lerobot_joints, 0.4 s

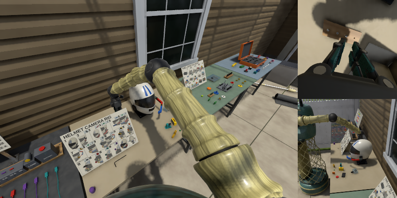R joints 101 -2 34 61 136 52 105, 894 55 931, -2 0 -100, -90 -44 2, 21. Torso joints 826. Base. Head -15 40. Camera 133 -21 1685, 74 -20 -64, -26 -97 0
{"j1.pos": 100.9, "j2.pos": -2.1, "j3.pos": 34.3, "j4.pos": 61.4, "j5.pos": 135.9, "j6.pos": 52.1, "j7.pos": 104.9, "grip.pos": 19, "t1.pos": 826.5, "forward.pos": 0.0, "left.pos": 0.0, "turn_left.pos": 0.0, "pan.pos": -14.8, "tilt.pos": 40.1}

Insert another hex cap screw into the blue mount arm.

{"j1.pos": 99.6, "j2.pos": -2.9, "j3.pos": 33.8, "j4.pos": 59.9, "j5.pos": 135.6, "j6.pos": 50.9, "j7.pos": 106.4, "grip.pos": 19, "t1.pos": 826.6, "forward.pos": 0.0, "left.pos": 0.0, "turn_left.pos": 0.0, "pan.pos": -14.7, "tilt.pos": 40.1}
